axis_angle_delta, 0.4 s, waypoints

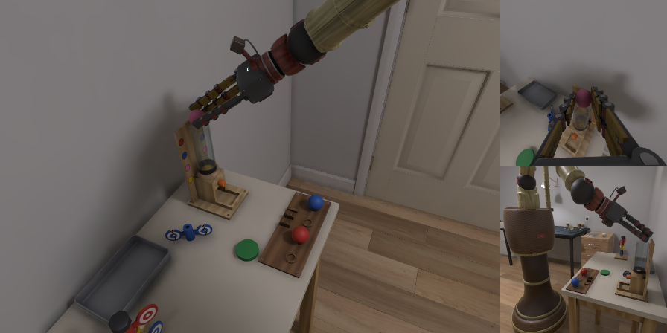R 883 113 269, 50 68 -54, 83 -54 10, 34. Camera 287 390 667, 63 -42 -66, -60 -80 -7

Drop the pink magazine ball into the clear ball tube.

position: 0.0 0.0 0.0; gripper: 4.8
